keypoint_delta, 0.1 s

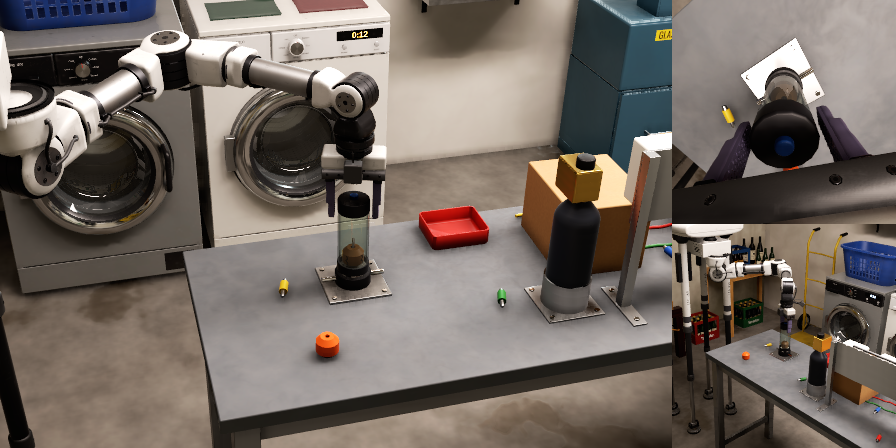R 34 868 1468, 0 100 -1, 100 0 -7, 68. Base. Camera 1029, 0 52 85, 100 0 0

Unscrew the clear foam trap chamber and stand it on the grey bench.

R500500500514500541487500459 B500500500
